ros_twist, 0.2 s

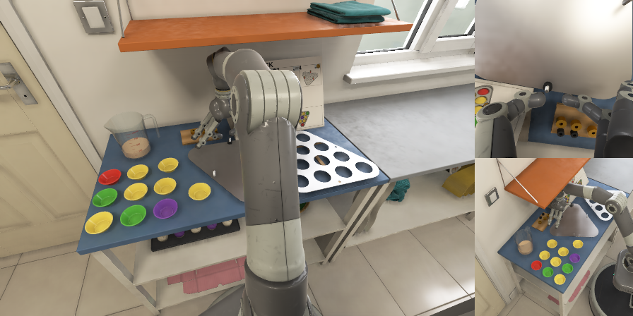R 635 -209 804, 0 0 -100, 14 99 0, 27, tips 0 -26 158, 30 122 160, 0 24 160, -30 122 160. Base. Head -31 42. Camera 11 113 1320, 63 -38 -67, -52 -86 0

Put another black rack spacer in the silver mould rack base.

twist: {linear: {x: 0.112, y: 0.166, z: -0.002}, angular: {x: 0.01, y: -0.01, z: 0.92}}
gripper: {position: 0.027}
thumb: {thumb_x: 0.000, thumb_y: 0.000, thumb_z: 0.000}
index: {index_x: 0.000, index_y: 0.006, index_z: -0.002}
middle: {middle_x: 0.000, middle_y: 0.000, middle_z: 0.000}
ring: {ring_x: 0.000, ring_y: 0.006, ring_z: -0.002}
cmd_vel: {linear: {x: 0.000, y: 0.000}, angular: {z: 0.00}}
head: {pan: 0.00, tilt: 0.00}
